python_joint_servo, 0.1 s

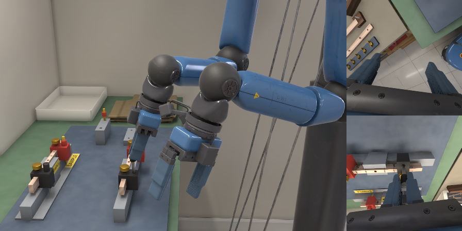R joints -39 6 97 -13 -90 42, 457 27 153, 32 -3 -95, 8 100 -1, 14. L joints 10 -15 125 0 -88 107, 411 275 189, 37 7 -93, -82 -45 -36, 94. Torso joints 817. Base. Camera 562 908 597, -21 -91 -36, -98 22 0
right.servo_j([-0.686, 0.112, 1.697, -0.232, -1.571, 0.739])
right.gripper.move(0.014)
left.servo_j([0.176, -0.266, 2.187, 0.000, -1.532, 1.873])
left.gripper.move(0.094)
torso.move(0.817)
base.move(0.000, 0.000, 0.000)

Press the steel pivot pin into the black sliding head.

right.servo_j([-0.686, 0.116, 1.634, -0.233, -1.522, 0.751])
right.gripper.move(0.000)
left.servo_j([0.176, -0.259, 2.179, 0.001, -1.534, 1.873])
